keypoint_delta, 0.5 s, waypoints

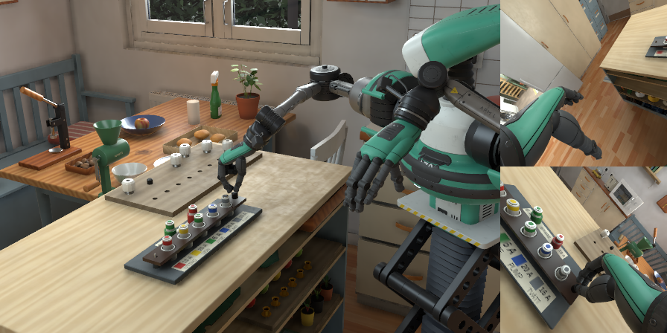R -60 670 1494, 1 100 1, -98 1 18, 1, tips 16 40 125, 24 56 125, 7 55 125, -10 40 66, -21 39 59. L 215 449 962, 0 100 0, 86 0 52, 96, tips 15 12 123, 21 -106 124, 4 -106 125, -13 -107 122, -28 -104 102. Base. Camera 747, -1 38 93, 100 2 0

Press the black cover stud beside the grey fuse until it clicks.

R501516500496499501504499500t501509498i499495499m499496498r500500498l500501498 L500500500 B500500500
